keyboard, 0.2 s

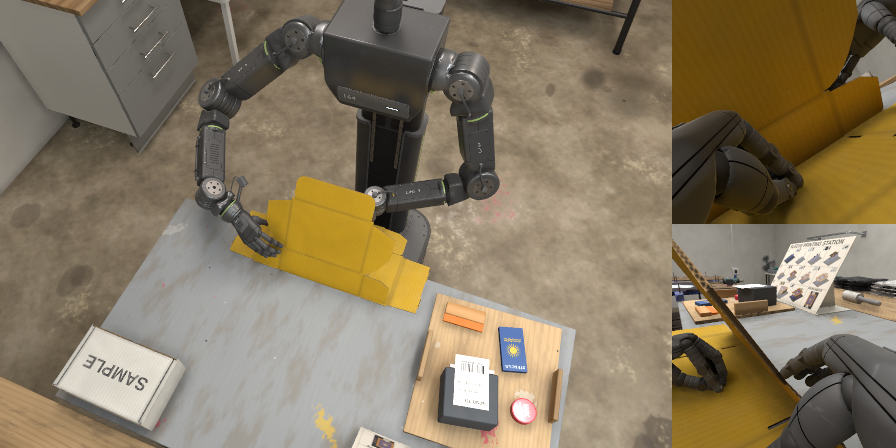R -180 1183 696, 69 72 8, 32 -21 -92, 81, tips 13 -11 103, 18 79 106, 3 90 105, -11 90 102, -24 88 86. L -50 1237 677, -56 70 -44, 37 69 63, 0, tips 10 -39 103, 18 -41 105, 2 -44 106, -10 -43 102, -24 -40 92. Base. Camera 2109, -1 85 53, 100 1 0

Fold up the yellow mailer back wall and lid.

R> d4 f9 w8 k3 q1 j8 index 0 1 0
